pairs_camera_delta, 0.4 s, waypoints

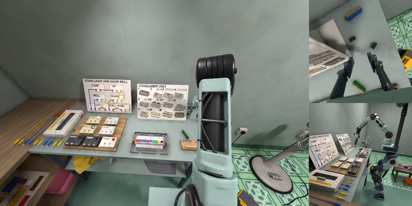R 317 93 830, -2 65 76, 97 19 -13, 49. Base. Camera 696, 0 -76 -65

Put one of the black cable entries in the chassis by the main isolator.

position x=+2 y=-28 z=+66 rotation rx=+1.3 ry=-9.3 rz=-11.8 | base forward=+0 left=+0 turn_left=+0.0
